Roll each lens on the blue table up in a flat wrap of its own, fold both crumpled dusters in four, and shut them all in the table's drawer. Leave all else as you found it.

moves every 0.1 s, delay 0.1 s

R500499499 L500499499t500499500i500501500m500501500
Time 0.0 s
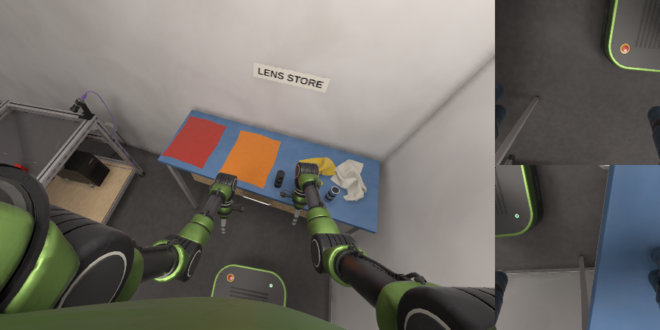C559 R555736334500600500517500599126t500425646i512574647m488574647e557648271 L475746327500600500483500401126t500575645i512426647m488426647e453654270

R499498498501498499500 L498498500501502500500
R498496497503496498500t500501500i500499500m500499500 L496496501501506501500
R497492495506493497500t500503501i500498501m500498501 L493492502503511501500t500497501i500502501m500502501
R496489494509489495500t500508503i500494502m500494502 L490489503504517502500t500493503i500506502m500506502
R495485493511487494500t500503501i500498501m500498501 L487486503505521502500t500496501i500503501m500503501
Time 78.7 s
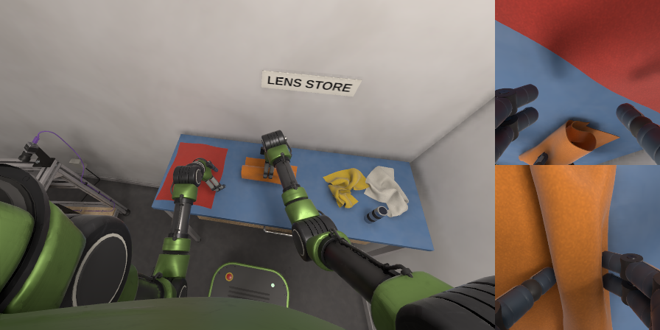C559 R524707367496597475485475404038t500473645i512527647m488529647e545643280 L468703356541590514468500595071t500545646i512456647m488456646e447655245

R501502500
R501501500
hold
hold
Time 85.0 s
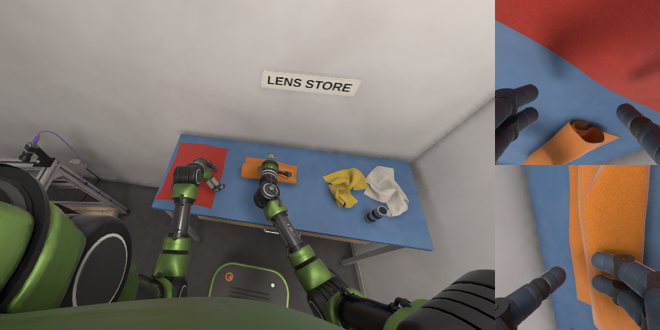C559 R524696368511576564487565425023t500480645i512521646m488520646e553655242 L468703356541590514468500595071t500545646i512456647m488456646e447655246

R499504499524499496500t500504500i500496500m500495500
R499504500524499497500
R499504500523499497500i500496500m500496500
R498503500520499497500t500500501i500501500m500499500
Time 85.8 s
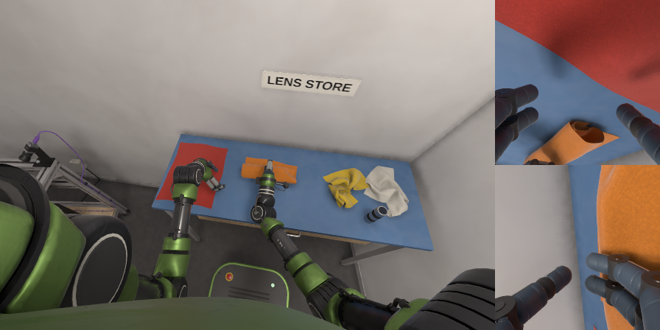C559 R524698369514543589493590458011t500486645i512516646m488514646e553655242 L468703356541590514468500595071t500545646i512456647m488456646e447655245

Rt500501500i500501500m500500501
Rt500497501i500500501
hold
Rm500502500
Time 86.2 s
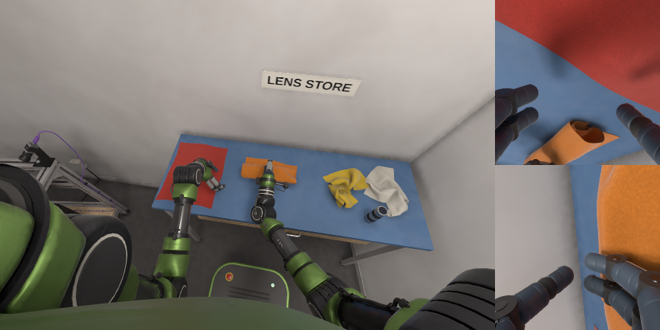C559 R524698369514542590493591458010t500487645i512515646m488513647e553655242 L468703356541590514468500595071t500545646i512456647m488456646e447655246

R500501498i500499500
R500503497
R500504496
R500504495
R500504495
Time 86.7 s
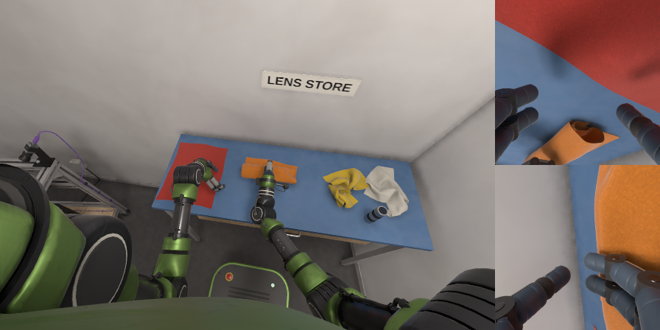C559 R524698368514542590493591458012t500485645i512514647m488514647e553655242 L468703356541590514468500595071t500545646i512456647m488456646e447655245

R500505495
hold
hold
hold
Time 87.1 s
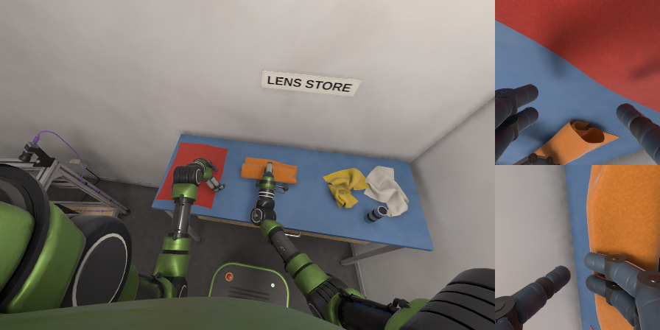C559 R524700367514542590493591458012t500485645i512514647m488514647e553655242 L468703356541590514468500595071t500545646i512456647m488456646e447655246

hold
R500495502
R501492505
R502489512
R503490519
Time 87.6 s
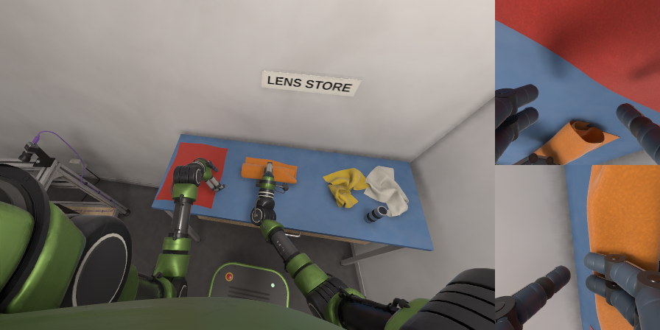C559 R524699368514542590493591458012t500485645i512514647m488514647e553655242 L468703356541590514468500595071t500545646i512456647m488456646e447655246

R504492525
R505494528
R505497529
R505499528
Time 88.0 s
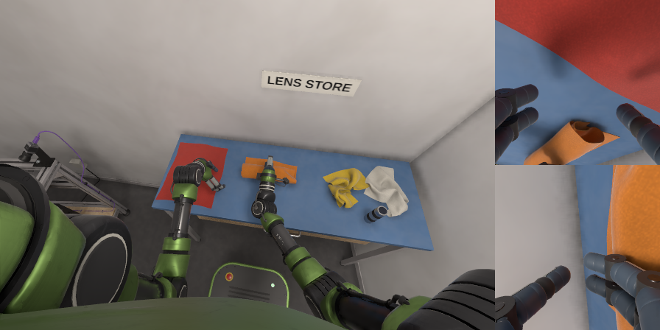C559 R525697374514542590493591458012t500485645i512514647m488514647e551654246 L468703356541590514468500595071t500545646i512456647m488456646e447655246

R504501523
R503502517
R502502510
hold
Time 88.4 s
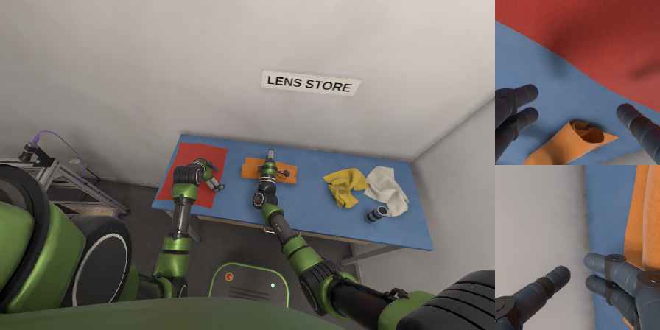C559 R526697382514542590493591458012t500485645i512514647m488514647e549653253 L468703356541590514468500595071t500545646i512456647m488456646e447655245

hold
hold
R501499499
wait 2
R500500499
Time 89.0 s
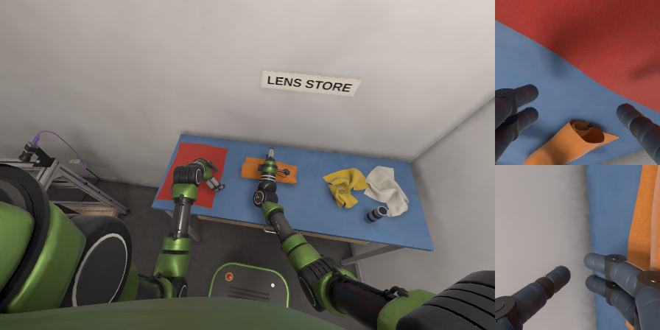C559 R526697384514542590493591458012t500485645i512514647m488514647e548653254 L468703356541590514468500595071t500545646i512456647m488456646e447655245

R500501499
R500502499
R500502499
hold
hold
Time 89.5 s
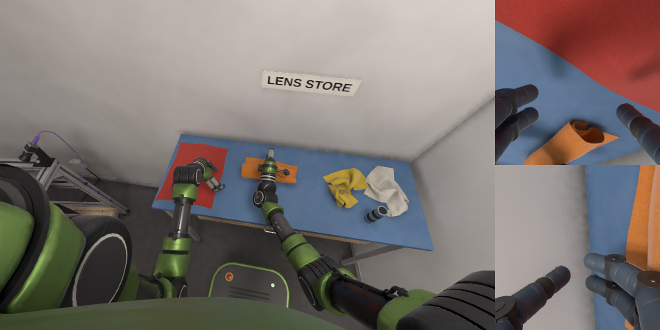C559 R526698384514542590493591458012t500485645i512514647m488514647e548653255 L468703356541590514468500595071t500545646i512456647m488456646e447655245

hold
R501501499
R501502499
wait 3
R500501495i500501500
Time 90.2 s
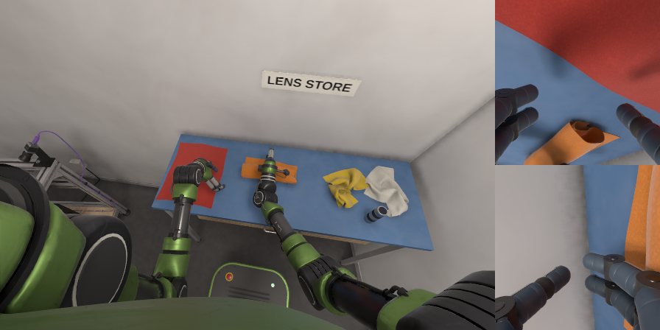C559 R526699384514542589493591458011t500485645i512513647m488514647e548653255 L468703356541590514468500595071t500545646i512456647m488456646e447655246

R499501491
R498501487
R498501486
R498501485i500502500
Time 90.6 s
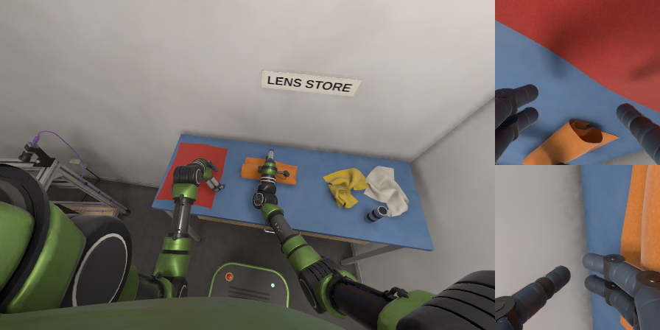C559 R526699382514543589493590458011t500485645i512513646m488513647e548653254 L468703356541590514468500595071t500545646i512456647m488456646e447655245

R498501485
R498501485
R498500486m500502500
R498501485i500503501
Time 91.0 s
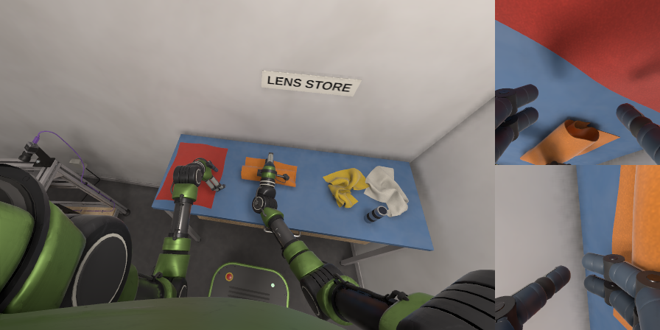C559 R525698378514543589493590458010t500485645i512513646m488513646e550654250 L468703356541590514468500595071t500545646i512456647m488456646e447655246

R498501485
R498501485i500504501m500503501
R498501485m500504501
R498501485i500504501
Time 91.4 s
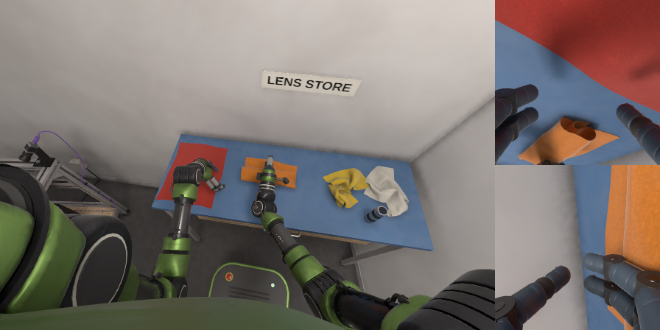C559 R525698374514542589493591458010t500485645i512513646m488513646e551654247 L468703356541590514468500595071t500545646i512456647m488456646e447655246

R498501485m500504501
R498501485i500505501
R498501485m500504501
R499502485
